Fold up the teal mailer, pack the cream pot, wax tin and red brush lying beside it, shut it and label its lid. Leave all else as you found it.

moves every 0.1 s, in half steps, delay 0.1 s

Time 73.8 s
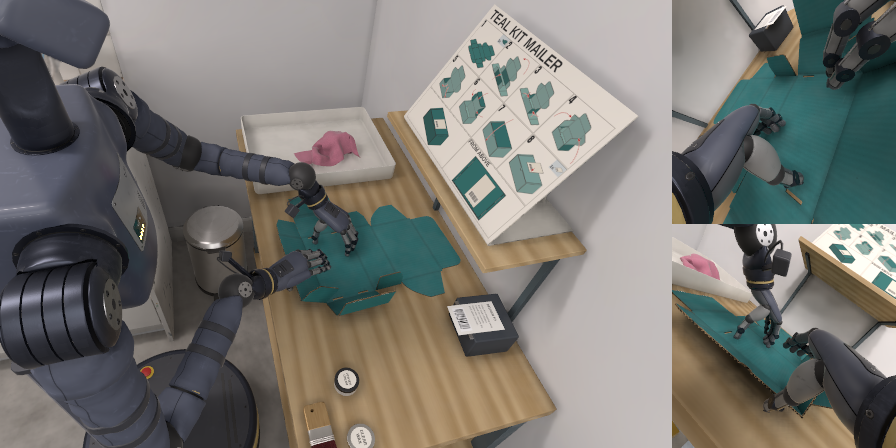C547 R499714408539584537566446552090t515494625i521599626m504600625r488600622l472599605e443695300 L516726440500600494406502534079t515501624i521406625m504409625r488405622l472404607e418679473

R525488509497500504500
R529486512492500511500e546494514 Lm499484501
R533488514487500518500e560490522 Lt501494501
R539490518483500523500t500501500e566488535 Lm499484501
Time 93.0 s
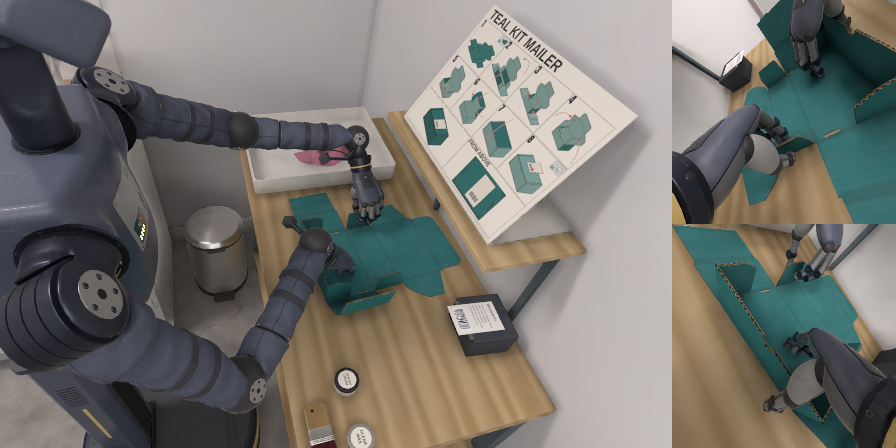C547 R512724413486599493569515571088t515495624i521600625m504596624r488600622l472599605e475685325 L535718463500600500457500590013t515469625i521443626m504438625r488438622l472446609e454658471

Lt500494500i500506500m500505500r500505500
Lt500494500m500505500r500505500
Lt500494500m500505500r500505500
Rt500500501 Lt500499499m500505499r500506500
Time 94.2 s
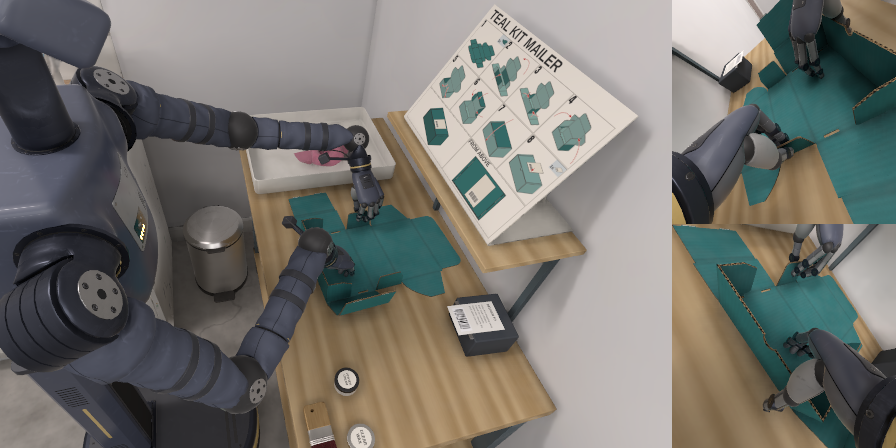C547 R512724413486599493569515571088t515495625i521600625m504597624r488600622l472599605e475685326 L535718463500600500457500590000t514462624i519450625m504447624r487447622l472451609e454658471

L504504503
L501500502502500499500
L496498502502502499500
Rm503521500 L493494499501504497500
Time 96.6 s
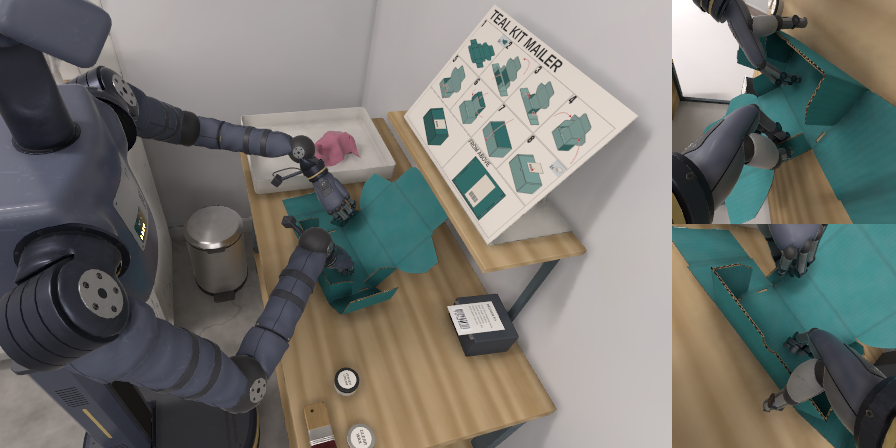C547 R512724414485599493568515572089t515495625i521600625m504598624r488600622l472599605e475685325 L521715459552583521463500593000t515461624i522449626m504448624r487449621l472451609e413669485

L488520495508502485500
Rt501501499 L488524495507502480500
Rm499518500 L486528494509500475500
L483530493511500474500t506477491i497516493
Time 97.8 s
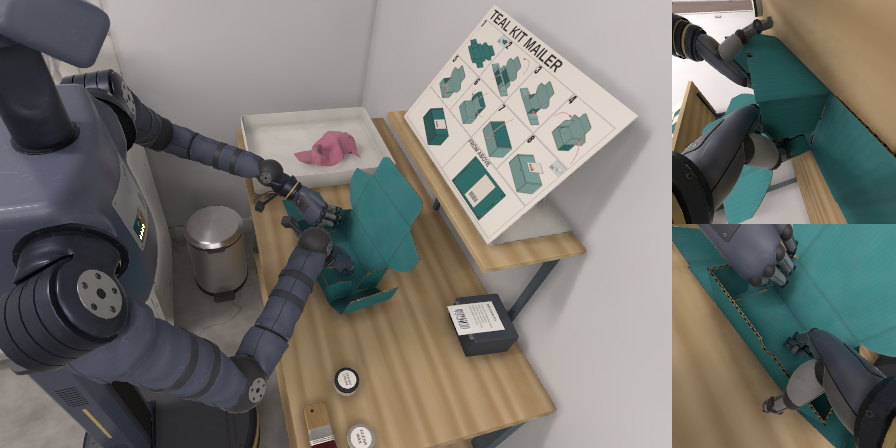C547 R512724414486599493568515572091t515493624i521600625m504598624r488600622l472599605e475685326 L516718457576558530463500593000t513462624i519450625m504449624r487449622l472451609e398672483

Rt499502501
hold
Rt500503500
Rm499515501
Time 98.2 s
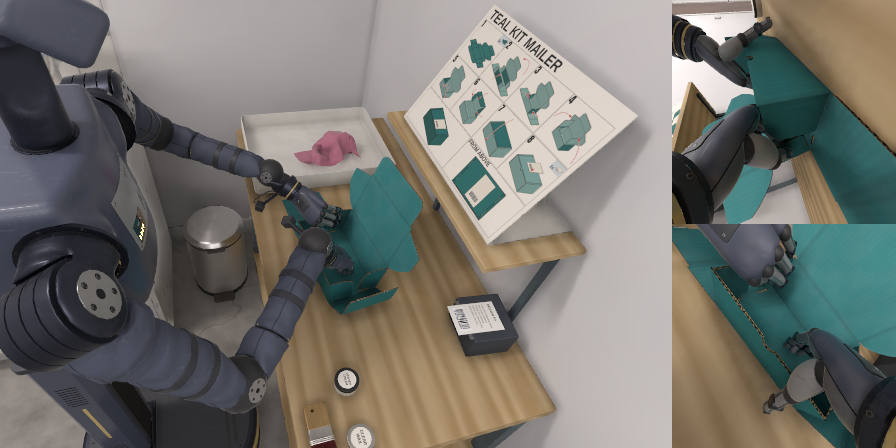C547 R512724414485599493568515572091t514493625i521600625m504598625r488600622l472599605e475685325 L516718456576558530463500593000t513462624i520450626m504449624r488449622l472451609e398672483

Rt500502500
Rt500501500 Lt511476490m500502499r500502499
L505516502
L499524503498496505500t511477491i500513495m500501500
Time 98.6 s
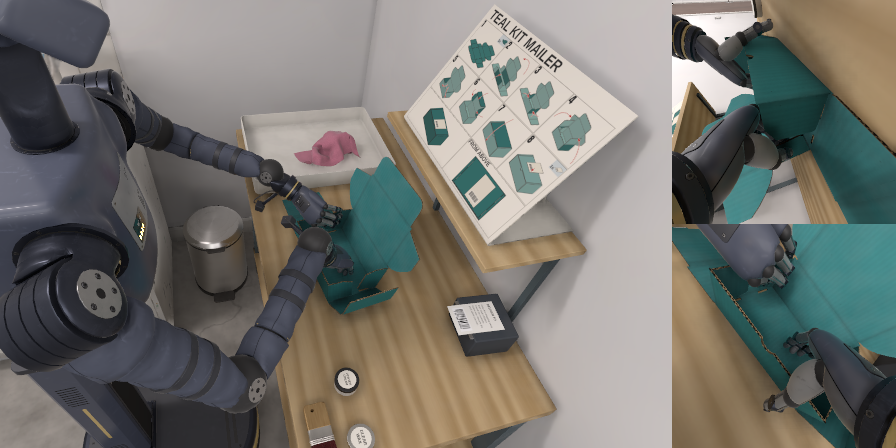C547 R512724414486599493568515572088t515495624i521600625m504598625r488600622l472599605e475685326 L516718457576558530463500593000t513462624i520450626m504449624r488449622l472451609e398672483

L490538503498490508500t511478491
Rm499516500 L486552503495488512500t511479492
Rt500499500 L496556505496492514500t509480492i500512495r500502499
L505550509495496512500t507480492l502501499
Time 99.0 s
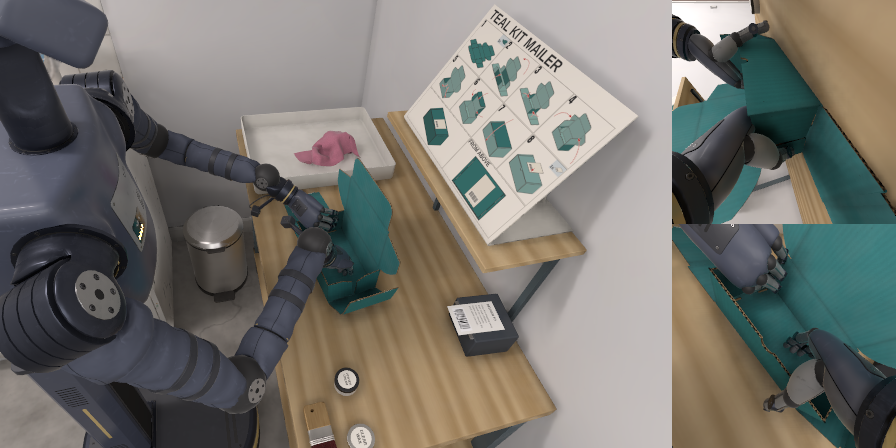C547 R511724413486599493568515572089t515495624i521600625m504600624r488600622l472599605e475685326 L513722456572561534457500590000t516462625i521450625m504448624r487449622l471450610e396676478

Rm499514501 L506544511t501481493i499511496l502502499
L506542511
Rm499513501
L506538511500500504500t503481493
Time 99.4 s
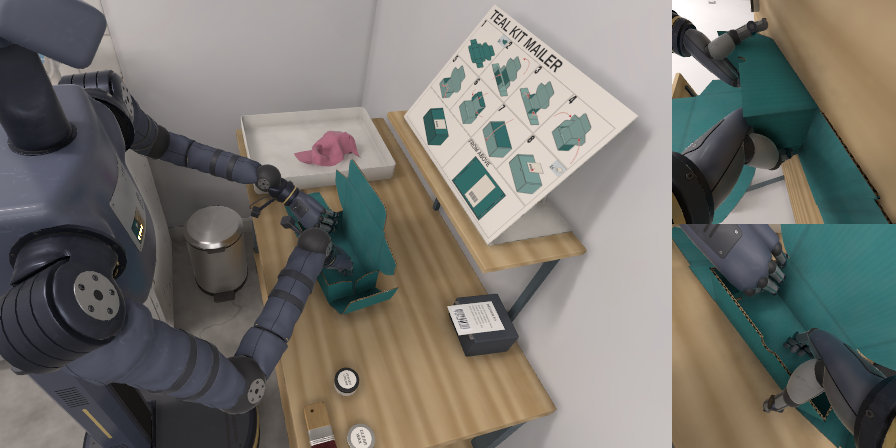C547 R511724413486599493568515572090t515494624i521600625m504600624r488600622l472599605e475685326 L513723456570564533457500590000t513462624i520450626m504448624r487448622l470449610e397676479

hold
hold
R505544493486502521500 L508538511499500503500
R505540493485502526500m499512501 L512540514
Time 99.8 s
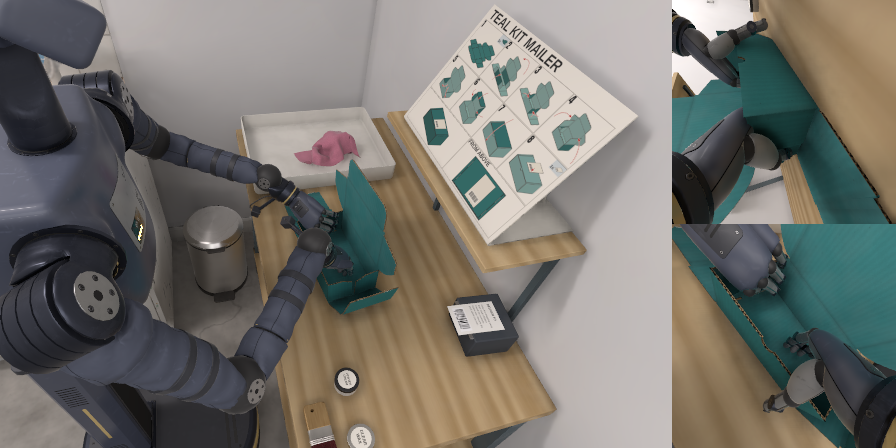C547 R511724413485599493568515572090t515494624i521600625m504600624r488600622l472599605e475685326 L513723456569564533457500590000t513462624i520450626m504448624r487448622l470449610e397676479

Rm499511502 L512540514499500503500
R504544495487500518500
hold
Rm499510502
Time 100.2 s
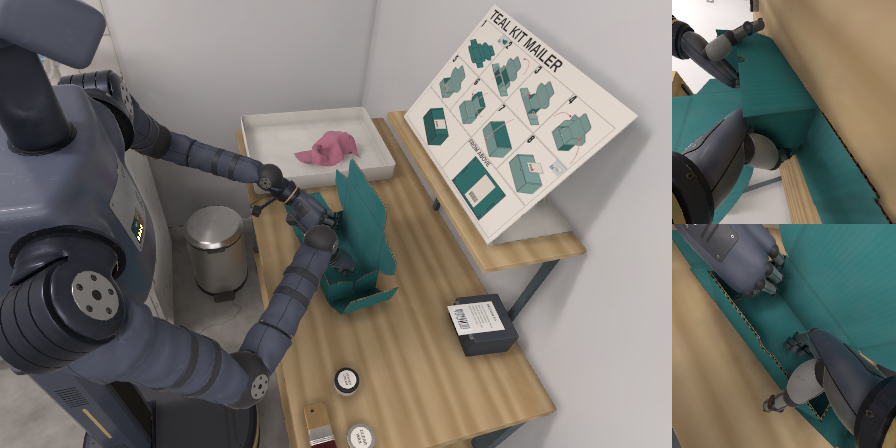C547 R512723413480598491567520571090t515494624i521600625m504600625r488600622l472599605e477683328 L514723456568565533457500590000t512462624i520450626m504448624r487448622l471449610e398676479

R501546493487500514500t500498500i500502500m499513501r500502500l500502499 L509538513
R505550488489488508500t500497500
R509550484491474505500
R512542484492476506500 L509528509503500496500
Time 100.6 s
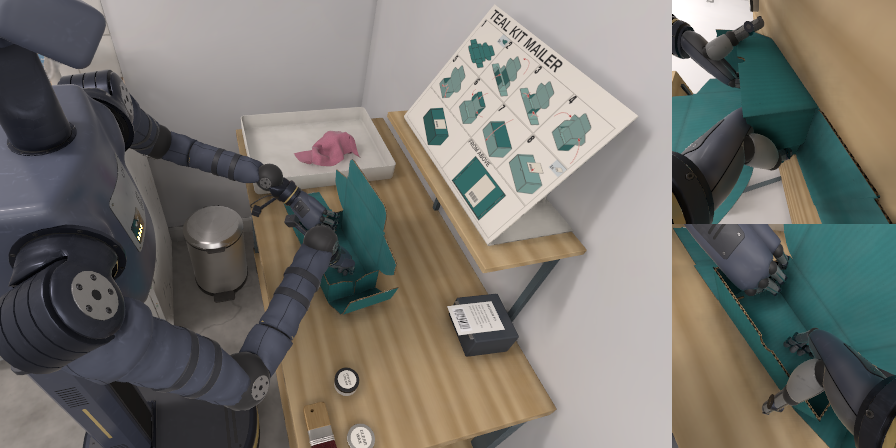C547 R512723412484598490561517578095t515491624i521602625m504600625r488601622l472601604e477683325 L514723456568566533457500590000t512462624i520450626m504448624r487448622l471449610e398676479

R514528488490482510500e520488494 L510518506505500493500
R510494493491488509500m499513500 L510518506
R506454494496492505500 L508518507502500495500
R503420505505488497500t499503501i500499501
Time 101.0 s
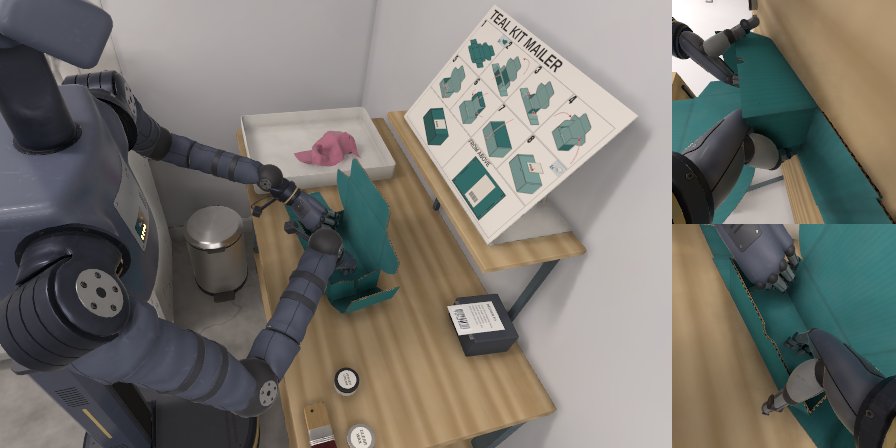C547 R513719411485598487552519583096t515491624i521602625m503612626r488601622l472601604e481681323 L515723456569564534457499590000t513462624i520450626m504448624r487449622l471450610e397677478

R500406509512484489500t500508502i500496501m501494500
R505408504518478483500t500501500i500499500m501491500
R513414495520472482500t500502500i500499500m501494500
R518426483522468481500t500508501i500496501m500496500
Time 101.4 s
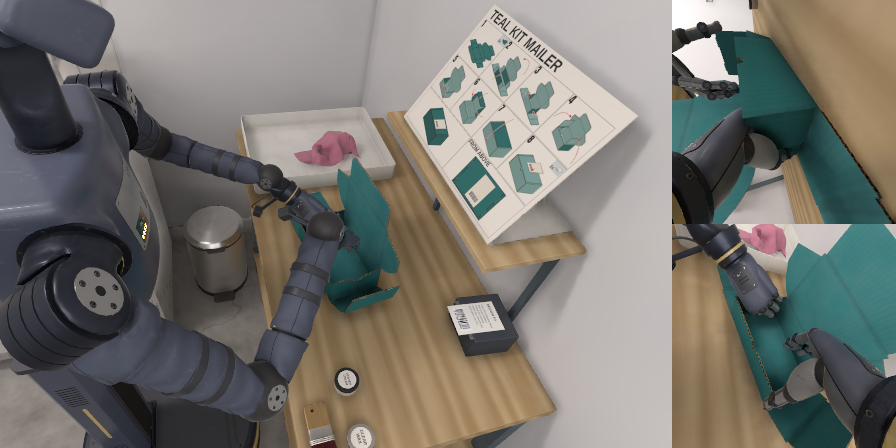C547 R514699411498600498539502592092t515495625i521600626m504605625r488601622l472601604e485678318 L515723456569564534457500590000t513462624i520450626m504448624r487449622l471450610e397677478

R521438475521468484500t500497500i500501500m500497500
R516466483513478491500m500497500
R509490495
hold
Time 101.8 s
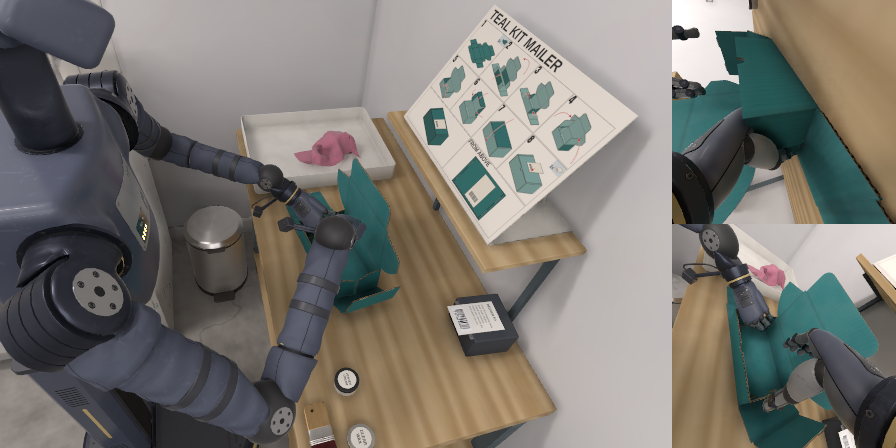C547 R517690408506599509524490597093t515493625i521600626m504602625r488602622l472601604e488676311 L515723456569564534457499590000t513462624i520450626m504448624r487449622l471450610e397677478

Ri500501500
hold
hold
R501504502
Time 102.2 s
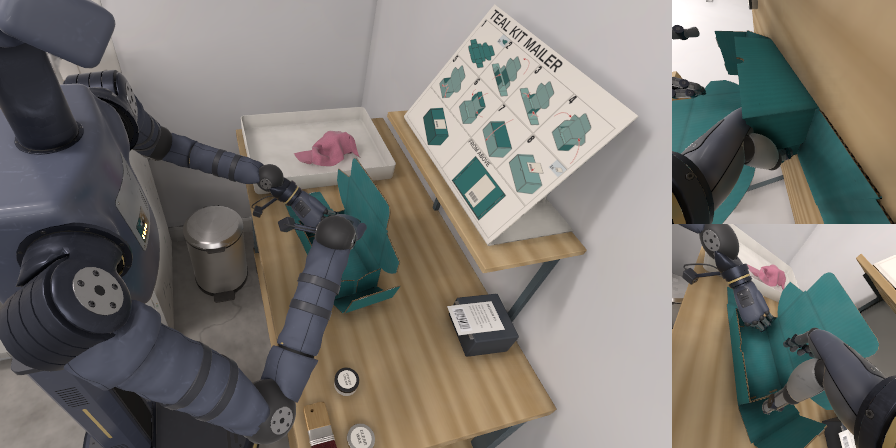C547 R517690408506599509524490597094t515493624i521602626m504602625r488602622l472601604e488676311 L515723456569564534457499590000t513462624i520450626m504448624r487449622l471450610e397677478

hold
R501504502
hold
R504504503
hold
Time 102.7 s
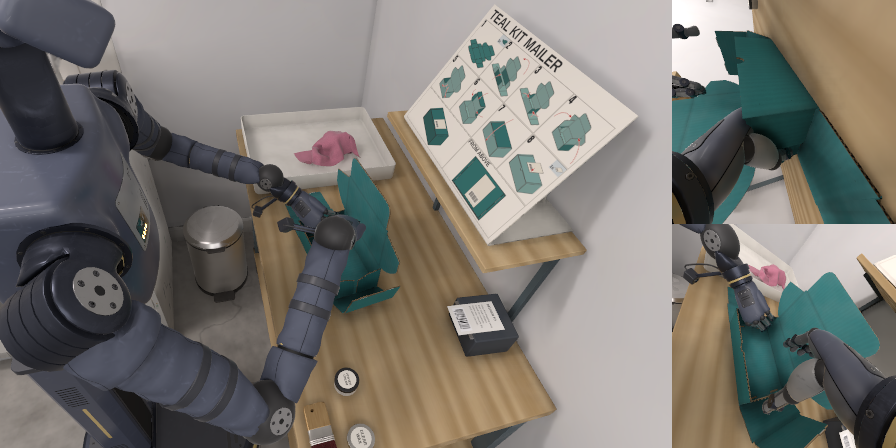C547 R517690408506599509524490597094t515493624i521602626m504602625r488602622l472601604e488676311 L515723456569564534457499590000t513462624i520450626m504448624r487449622l471450610e397677478

R511500487503496496500t500508500i500494500m500492500r500493500l500494503 L505518504502500495500
R525494457509486491500t500511500i500491500m500488500r500489500l500491504 L508516507504500491500
R537492433513480486500t500510500i500490500m500489500r500489500l500490504 L510516506506502490500
R542492425514480483500t500509500i500491500m500488500r500489500l500491503
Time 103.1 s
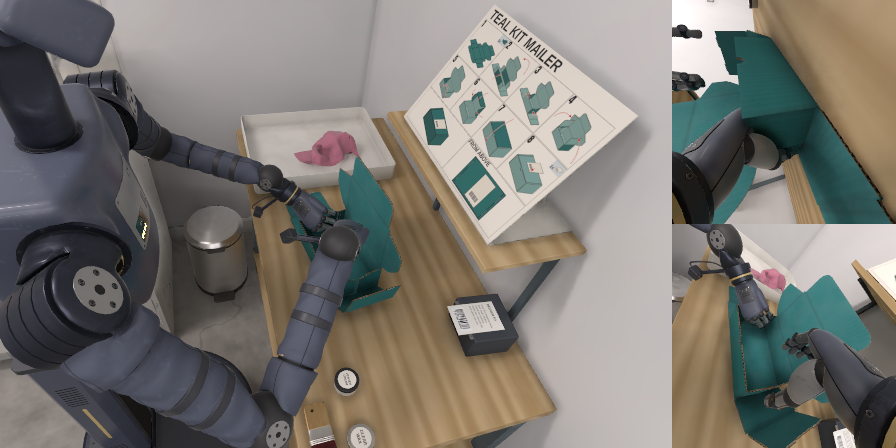C547 R521688400511598515515483597073t515503625i521592626m504591625r488591622l472592608e487675301 L515722457571562534457500590000t513462624i520450626m504448624r487449622l471450610e397677478

R540496435514478488500t500511500i500490500m500488500r500489500l500488501 L506518506
R536500453513476495500t500510500i500491500m500488500r500489500l500487500 L504518507502500495500
R535504463513478500500t500509500i500491500m500495500r500495500
R534506466514478501500t500502500i500495500r500495500l500498500
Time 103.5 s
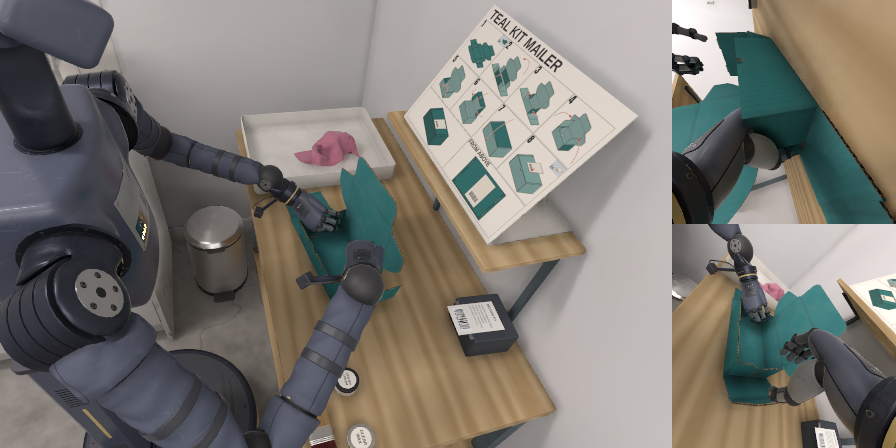C547 R528687389514596526499474596051t515514625i521581626m504578626r488579622l472578609e486672291 L515722457571561534457500590000t514462624i520450626m504448624r487449622l471450609e397677478

R533510464513476502500t501510498i500495499m500495499r500496500l500499500
R533516464513476502500t500501500i500496500m500497500
R532518467512478501500t501510498i500492498m500496499
R532520467510478502500t502522494i500486497m500493498
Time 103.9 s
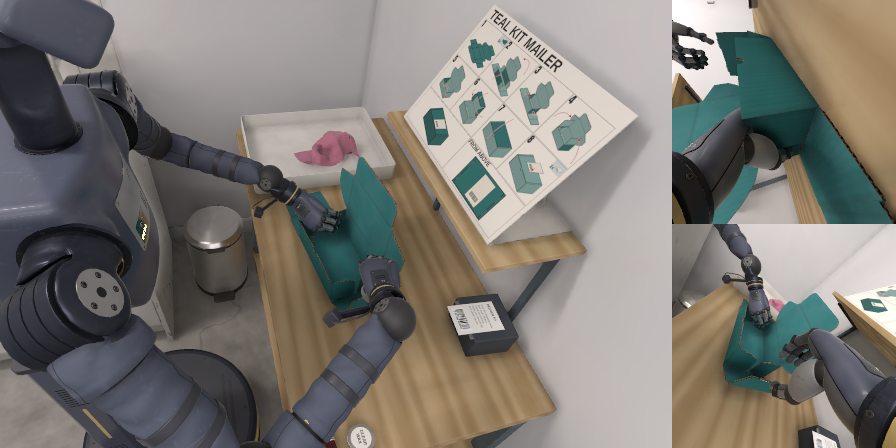C547 R535690381507592539482463591038t515521624i521573625m504574625r488575622l472576609e486671286 L515722456571561534457500590000t513462624i520450626m504448624r487449622l471450609e397677478

R534526461511476503500t500499500i500501500m500501500
R539538450512474505500m500503501
R535554452509476504500
R528568467506482503500
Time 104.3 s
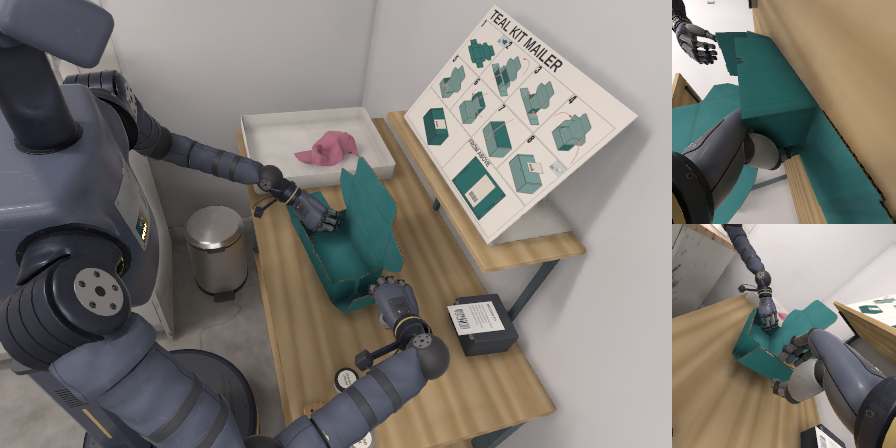C547 R542697371496588547467454583038t515521624i521573625m504574625r488575622l472576609e488670290 L515722456571561534457500590000t513462624i520450626m504448624r487449622l471450609e397677478

R510562497504490503500
R492536532
R478506560500500500500
R472480574503500501500
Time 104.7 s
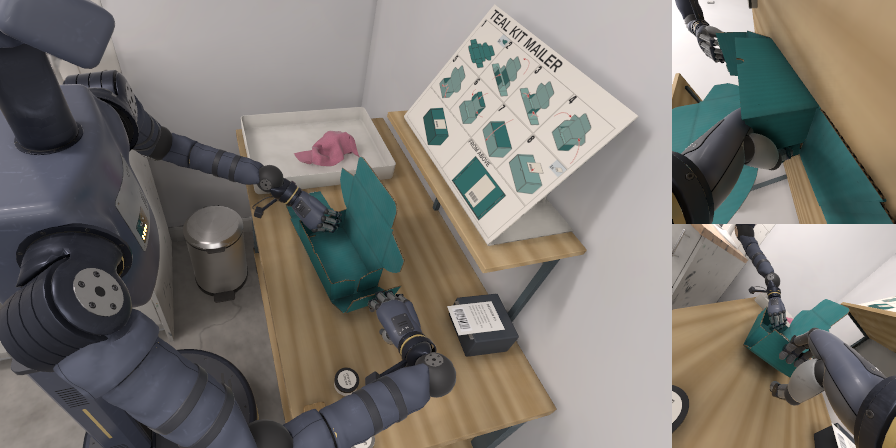C547 R540705375493587549464452580039t515520624i521574625m504574625r488575622l472576609e488672295 L515722456571561534457500590000t513462624i520450626m504448624r487449622l471450609e397677478

R470474580506500503500
R471482577509500504500
R472494574506500503500e495512528
R473504569e496510527
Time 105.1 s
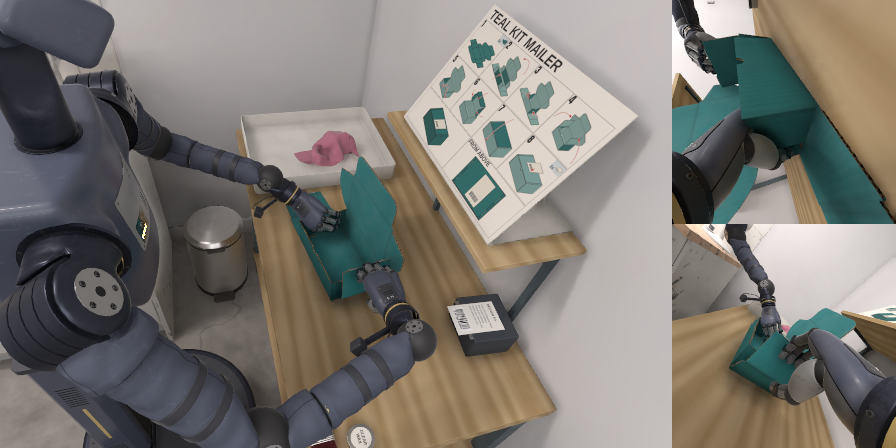C547 R534700389491584553465447578039t515520624i521574625m504574625r488575622l472576609e487674300 L515722457571561534457500590000t513462624i520450626m504448624r487449622l471450609e397677478

R478512564e497510529
R479522559497500499500i500501500
R484526550495500498500
R487528539494500497500
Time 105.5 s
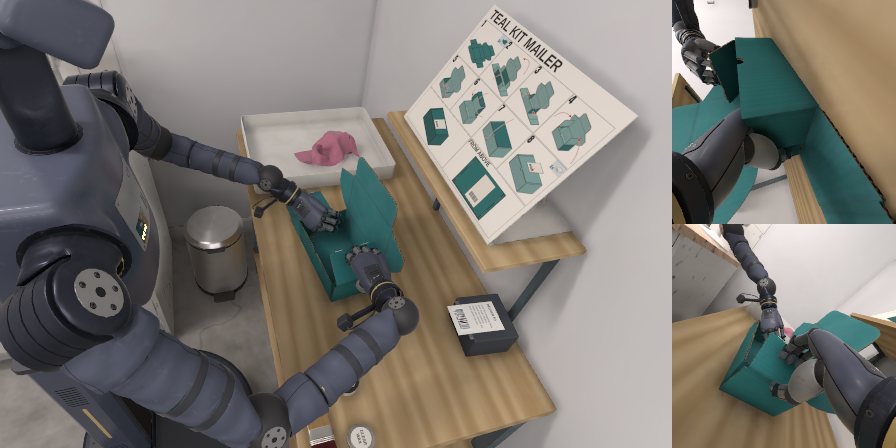C547 R527704403492585552465449578040t515520624i521574625m504574625r488575622l472576609e487677308 L515722456571561534457500590000t513462624i520450626m504448624r487449622l471450609e397677478

R496532527492502493500
R510538515490506485500
R516538509492510477500
R515536510496512471500
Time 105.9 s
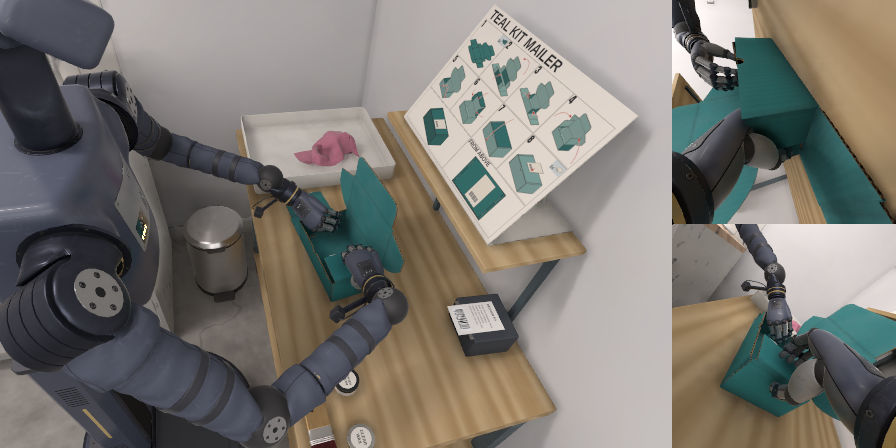C547 R528710407503588547463457582041t515519624i521576625m504574625r488575622l472576609e485678309 L515722456571561534457500590000t513462624i520450626m504448624r487449622l471450609e397677478

R515530510496512468500
R516526512495512466500i500498500
R513522511496510468500
R507518510495508473500
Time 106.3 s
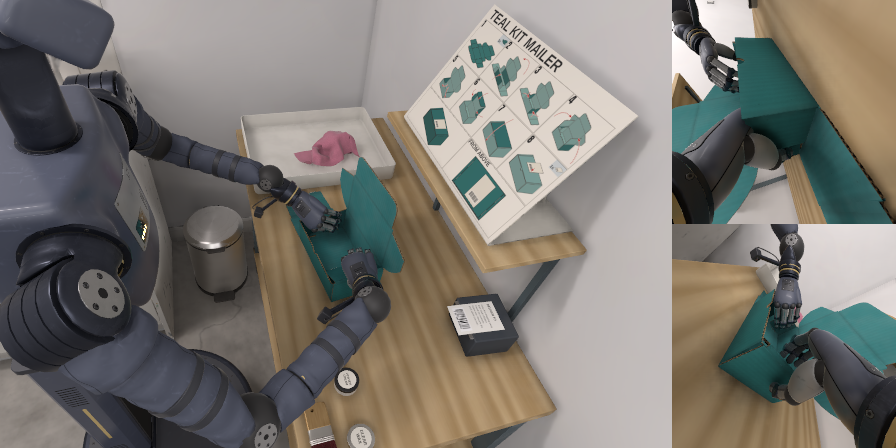C547 R531715409528586544461469586041t515519624i521575625m504574625r488575622l472576609e481681307 L515722457571561534457500590000t513462624i520450626m504448624r487449622l471450609e397677478

R506512508495506478500t499501500i500498500
R506512508495504482500i500498500
R506512508495504478500i500498500
R507514510493506470500
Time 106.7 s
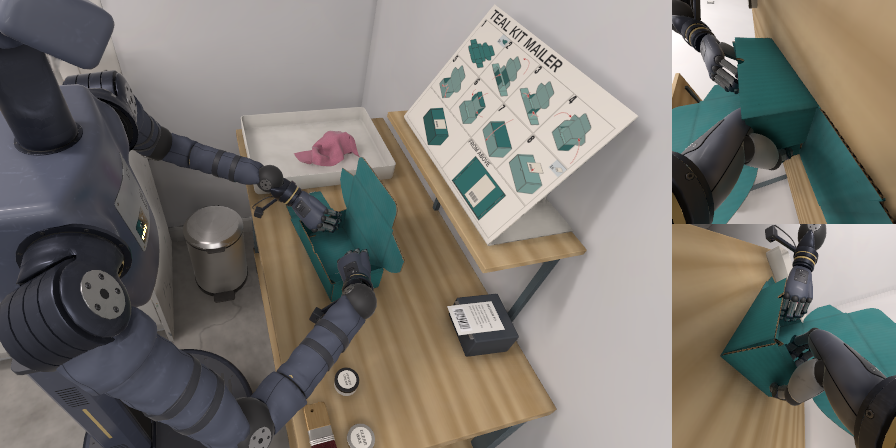C547 R533717409543581539460478589041t515519624i521574625m504574625r488575622l472576609e479682306 L515722457571561534457500590000t513462624i520450626m504448624r487449622l471450609e397677478

R507516510489504467500i500498500
R505514509486504466500
R504510507488502473500
Rt501501500
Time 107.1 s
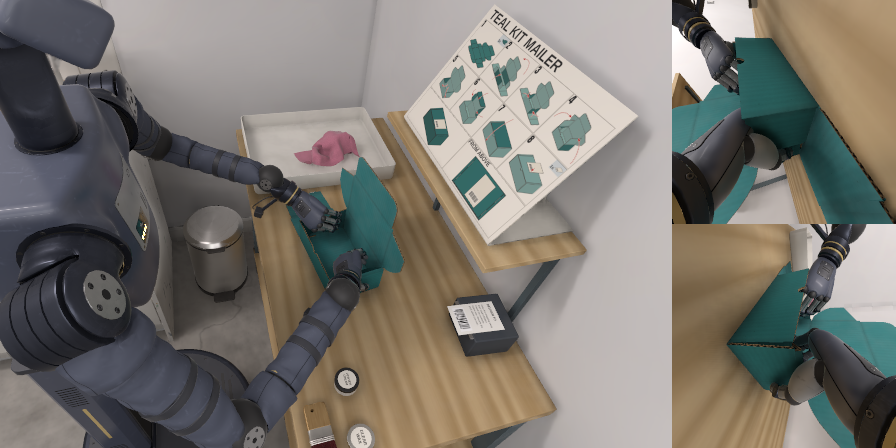C547 R534719410563571532459495591040t514519624i521574625m504574625r488575622l472576609e476684306 L515722457571561534457500590000t513462624i520450626m504448624r487449622l471450609e397677478

R504504503498500496500
hold
hold
R506506503495500498500t500500501m500495500r500494500l500494500
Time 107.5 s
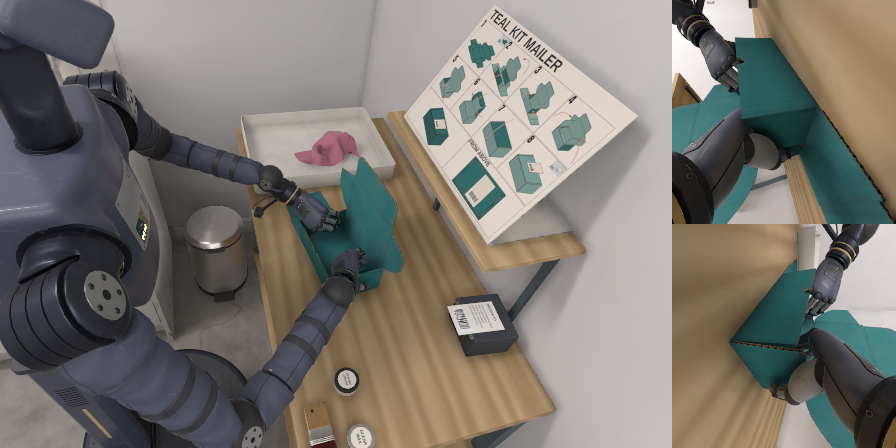C547 R534719410564570532459496591040t515519624i521574625m504574625r488575622l472576609e476684306 L515722457571561534457500590000t513462624i520450626m504448624r487449622l471450609e397677478

R506508503489500497500
R506506503489500497500t500499500m500495500r500494500l500494500
R507504501t500500499m500495500r500494500l500495500
R508504498497500499500m500495500r500494500l500495500
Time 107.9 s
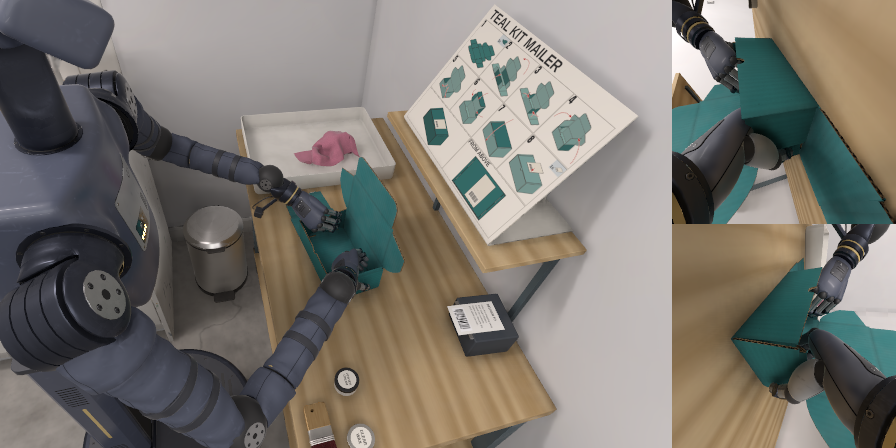C547 R534719410565571528459503591037t515519625i521574625m504568625r488567622l472569609e477684308 L515722457571561534457500590000t513462624i520450626m504448624r487449622l471450609e397677478

R507504496m500495500r500494500l500495500
R507504496t500501500m500499500l500498500
R506502494t501518497i500491498m500496498r500501500l500501500
R508502494503500501500t503535489i499482495m500491496
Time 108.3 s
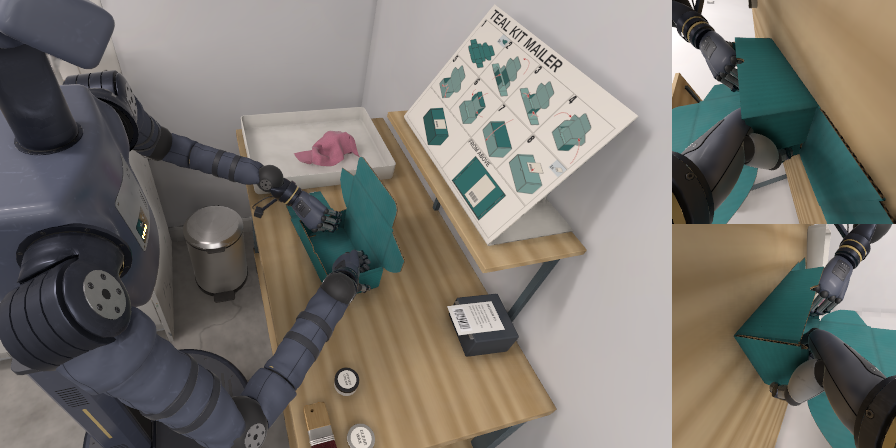C547 R535719409565571527459503591031t515523624i521573625m504566626r488562622l472565609e477684307 L515722457571561534457500590000t513462624i520450626m504448624r487449622l471450609e397677478

R508502494506500503500t505543481i499475492m500487494
R506502494510500506500t504532486i499480494
R504500498513500507500t504522491i500483495m501487496r500497500l501496500
R503500501512500505500t505521491i500483495m501486495
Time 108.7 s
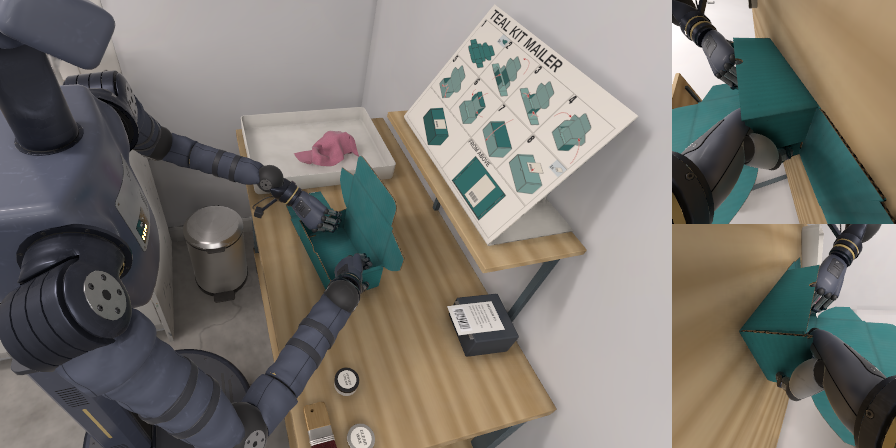C547 R536719407563571532459496591013t513537621i521566624m504564625r488563622l472566609e477683304 L516722457571561534457500590000t514462624i520450626m504448624r487449621l471450609e397677478

R503500501509502504500t506525488i500481494m501484494
Rt507530485i499480493m500484493r500492497l500499500
R504502500
Rt508532483i498478491m500481492l500496500
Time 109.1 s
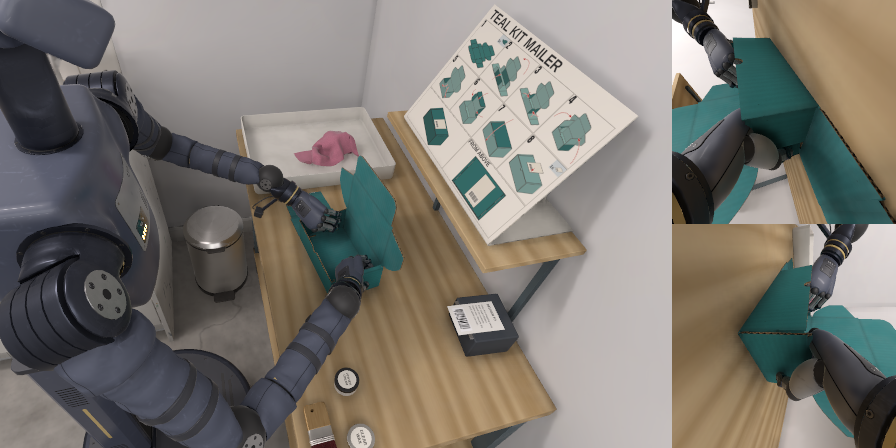C547 R536719407562571534459492591010t513537621i521563624m504562625r487561622l473562609e477684303 L515722457571561534457500590000t513462624i520450626m504448624r487449621l471450609e397677478

Rt509533483m501480492
hold
hold
hold
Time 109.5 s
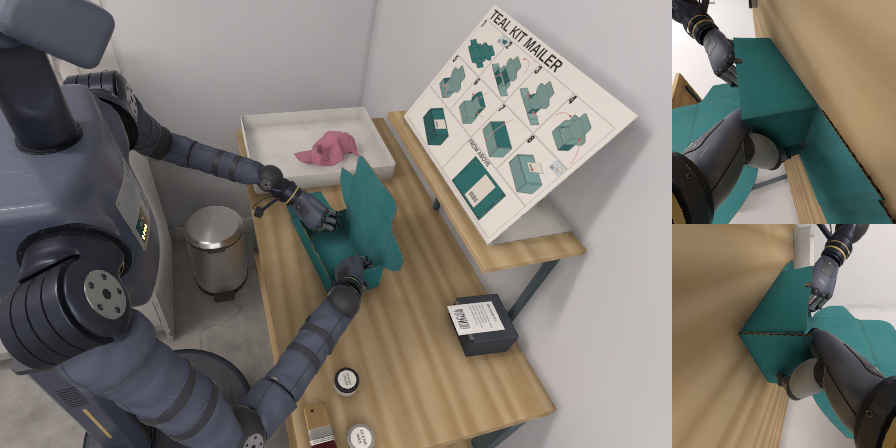C547 R536719407562571534459492591009t512537621i518561624m503561626r487560622l472559609e477683303 L516722457571561534457500590000t513462624i520450626m504448624r487449621l471450609e397677478

R505518502500500500500t509531484i502482493m502482491l500498500
R505536502499500498500t509525489i502485495m502484492r501495498l499498500
R504544503496502497500t508522491i502488496m502486493r501496499
R501556502t505519493i501490497m501491496l501498499
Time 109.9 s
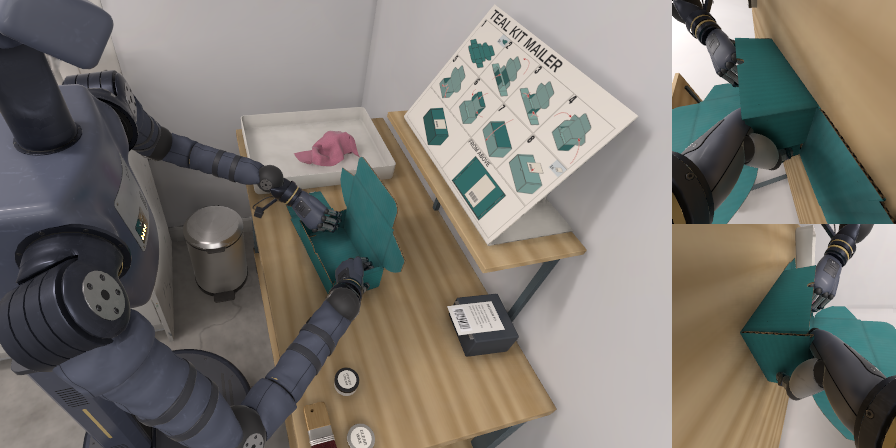C547 R536721407564569534459493591005t513537621i520557623m505557625r487559621l472559609e477684304 L516722457571561535457500590000t513462624i520450626m504448624r487449622l471450609e397677478

R500558500495500503500t505517494i500494498m500494497
Rt505516494i500497499l501499500
R500550500t506516495m500495498
Rt506515495i500498499m500496498
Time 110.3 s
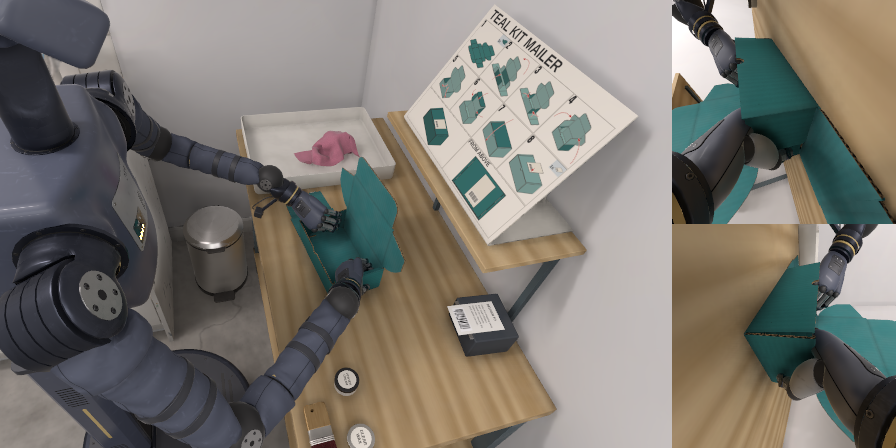C547 R536723408563571532460494592004t510536622i521555623m504556624r488558621l472558609e477684305 L515722457571561535457500590000t513462624i520450626m504448624r487449622l471450609e397677478

R502546499
Rt507514495 L507506505498500501500
Rm500496499
hold
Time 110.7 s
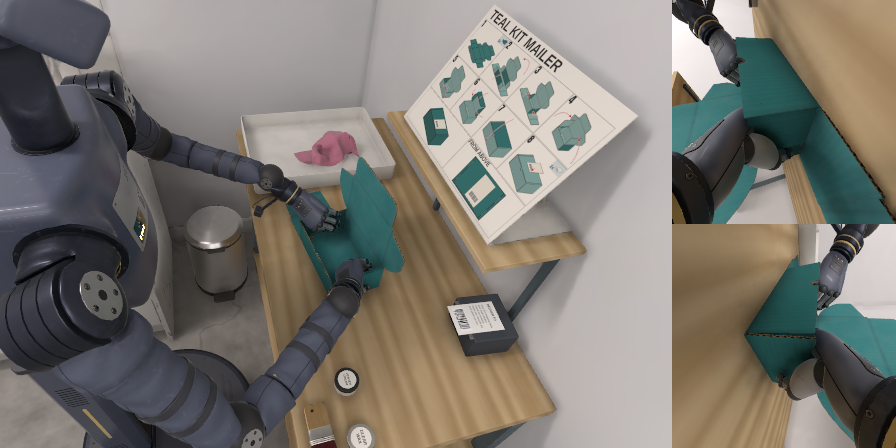C547 R536723408562572532460494592005t510536622i521555622m504556624r488557621l473558609e477684305 L515722457570563534456500590000t514462624i520450626m504448624r487449622l472450609e398677478

hold
L506506503498500501500
hold
L506506503500500500500
